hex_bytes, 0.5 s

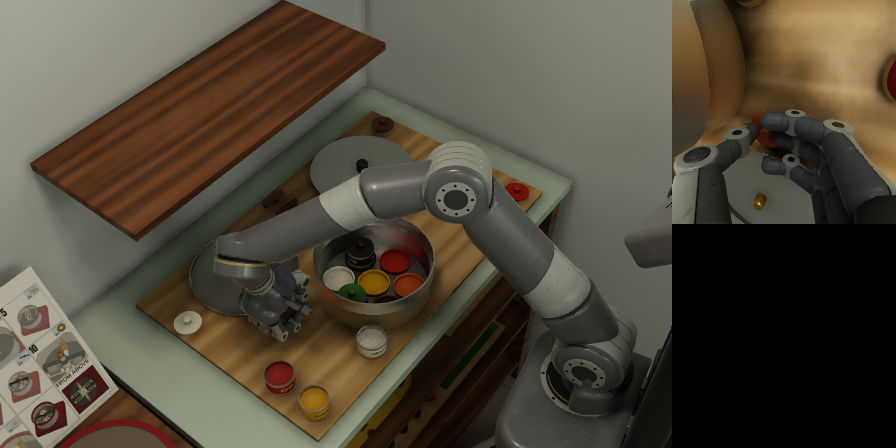R -150 1290 971, 19 95 25, -59 31 -75, 19, tips 0 -47 176, 30 -16 152, 0 -4 167, -30 -16 152. Base. Camera 1321, -3 73 69, 100 4 0

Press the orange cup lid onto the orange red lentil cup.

800800800800800800FFF8008C2811800800800800800800800800800800800800
